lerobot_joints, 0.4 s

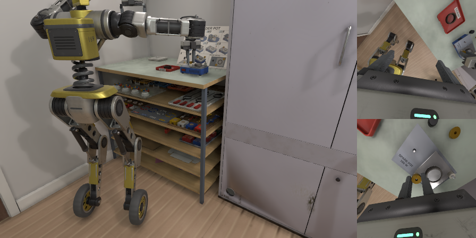R joints 42 84 -40 102 -94 93 165, 374 -458 930, 0 0 -100, 51 -86 0, 24. L joints 125 -13 -83 68 -57 100 -83, 320 -142 1166, 0 0 -100, 20 -98 0, 110. Torso joints 394. Base. Camera -974 -631 1156, 90 17 -41, 18 -98 -3
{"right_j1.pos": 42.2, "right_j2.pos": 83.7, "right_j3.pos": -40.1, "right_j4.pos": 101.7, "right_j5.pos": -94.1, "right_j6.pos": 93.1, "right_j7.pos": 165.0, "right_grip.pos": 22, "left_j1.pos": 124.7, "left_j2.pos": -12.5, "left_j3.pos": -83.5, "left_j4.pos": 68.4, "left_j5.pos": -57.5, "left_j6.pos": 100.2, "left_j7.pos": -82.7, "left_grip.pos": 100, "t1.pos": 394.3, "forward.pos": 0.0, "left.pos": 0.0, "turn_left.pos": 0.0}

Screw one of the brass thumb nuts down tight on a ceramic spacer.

{"right_j1.pos": 42.2, "right_j2.pos": 83.7, "right_j3.pos": -40.1, "right_j4.pos": 101.7, "right_j5.pos": -94.1, "right_j6.pos": 93.1, "right_j7.pos": 165.0, "right_grip.pos": 32, "left_j1.pos": 124.7, "left_j2.pos": -12.5, "left_j3.pos": -83.5, "left_j4.pos": 68.4, "left_j5.pos": -57.5, "left_j6.pos": 100.2, "left_j7.pos": -82.7, "left_grip.pos": 100, "t1.pos": 394.3, "forward.pos": 0.1, "left.pos": 0.1, "turn_left.pos": 0.0}
